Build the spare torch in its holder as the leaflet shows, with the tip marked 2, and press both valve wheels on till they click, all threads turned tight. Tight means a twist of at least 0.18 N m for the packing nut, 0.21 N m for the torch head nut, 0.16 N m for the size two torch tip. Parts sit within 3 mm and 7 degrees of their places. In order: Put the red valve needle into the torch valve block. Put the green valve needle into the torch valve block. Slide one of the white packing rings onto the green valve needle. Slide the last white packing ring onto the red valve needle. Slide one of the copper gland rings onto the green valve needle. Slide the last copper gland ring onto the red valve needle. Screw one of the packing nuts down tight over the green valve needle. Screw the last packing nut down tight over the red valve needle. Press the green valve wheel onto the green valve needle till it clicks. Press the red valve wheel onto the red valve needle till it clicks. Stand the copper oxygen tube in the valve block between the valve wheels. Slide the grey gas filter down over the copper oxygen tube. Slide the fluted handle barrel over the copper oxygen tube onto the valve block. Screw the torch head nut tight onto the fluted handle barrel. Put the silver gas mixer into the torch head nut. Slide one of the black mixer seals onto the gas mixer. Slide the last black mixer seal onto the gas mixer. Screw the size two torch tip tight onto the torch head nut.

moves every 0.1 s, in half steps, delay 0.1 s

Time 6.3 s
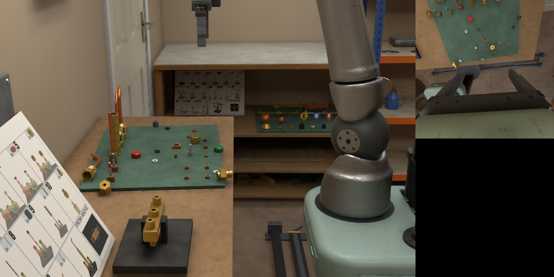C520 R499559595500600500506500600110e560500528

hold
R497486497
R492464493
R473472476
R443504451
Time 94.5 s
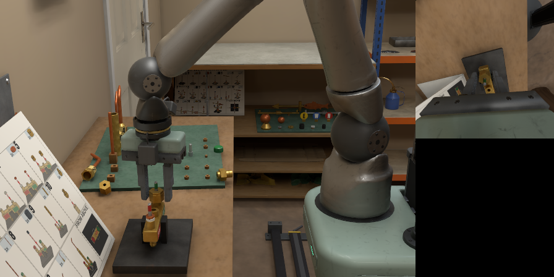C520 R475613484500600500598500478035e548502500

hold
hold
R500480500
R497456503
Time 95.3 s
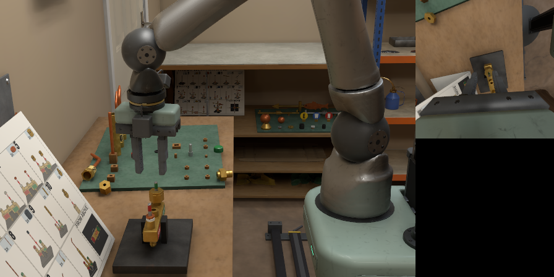C520 R470599490500600508599501483035e550502501

R416534590533478497500
R416540590536476497500
R419546591537476496500
R422550588536476494500
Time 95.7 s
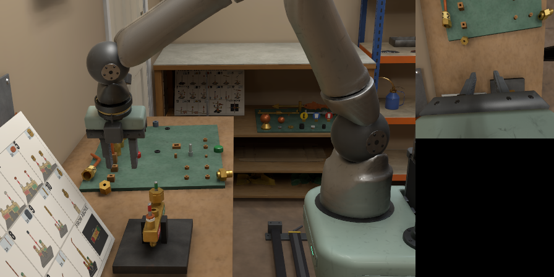C520 R452607511500594533600500501040e532510496

R434556587531478493500
R450562581526482494500
R470562565517490496500
R488556543507496499500
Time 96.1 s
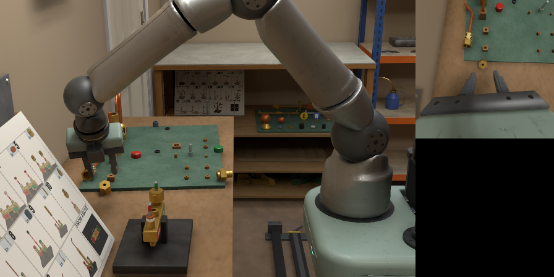C520 R441620528500586550599493512040e517520494

R498534522503498500500
R499514508
R498506501
hold
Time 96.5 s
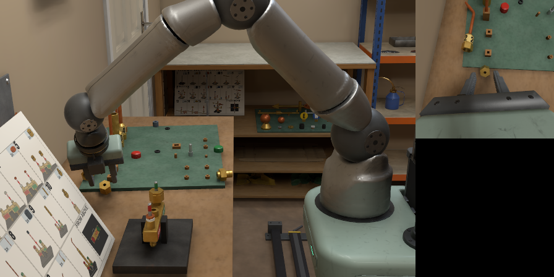C520 R441625531500586551599493513040e515523494

hold
hold
R502510506495508507500
R501522514490514513500
R499530518493512511500
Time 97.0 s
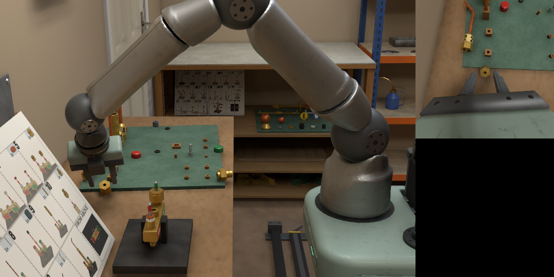C520 R441627533498587548600498508040e515523495

R498532517
R500522510
R501508504
hold
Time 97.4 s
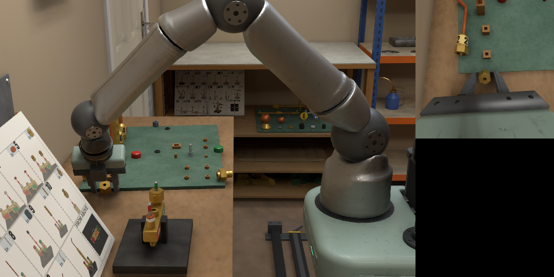C520 R441632535498588548600500505040e513524496

R500500500500500500460
R500500500
hold
hold
